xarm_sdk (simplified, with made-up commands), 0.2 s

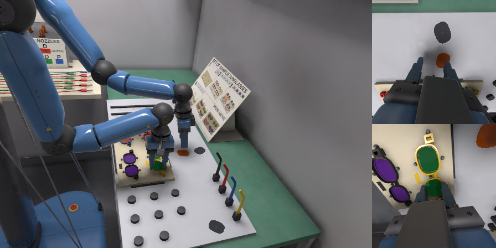R 449 -185 843, 0 1 -100, 100 -3 0, 38. L 584 -74 858, 14 -3 -99, -20 -98 0, 54. Base. Camera 253 -875 1503, 32 78 -54, 95 -30 13
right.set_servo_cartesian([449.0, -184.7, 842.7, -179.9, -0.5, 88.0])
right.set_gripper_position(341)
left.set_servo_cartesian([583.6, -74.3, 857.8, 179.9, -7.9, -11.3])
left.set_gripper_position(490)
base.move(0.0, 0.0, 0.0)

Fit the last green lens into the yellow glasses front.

right.set_servo_cartesian([449.1, -185.3, 842.1, -179.9, -0.3, 87.8])
right.set_gripper_position(477)
left.set_servo_cartesian([583.4, -74.3, 857.9, 179.9, -8.0, -11.3])
base.move(0.1, 0.1, 0.0)
